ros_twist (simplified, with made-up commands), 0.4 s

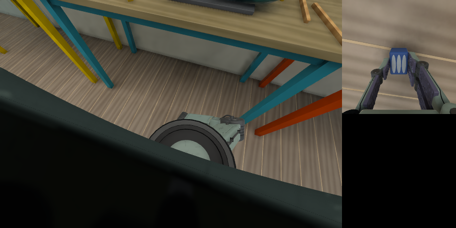R 538 42 41, -1 0 -100, 98 18 -1, 36. Base. Head 19 66. Camera 212 20 1070, 38 13 -91, 33 -94 0

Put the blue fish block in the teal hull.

twist: {linear: {x: 0.000, y: 0.000, z: 0.000}, angular: {x: 0.00, y: 0.00, z: 0.00}}
gripper: {position: 0.000}
cmd_vel: {linear: {x: 0.000, y: 0.000}, angular: {z: 0.000}}
head: {pan: 0.00, tilt: 0.00}
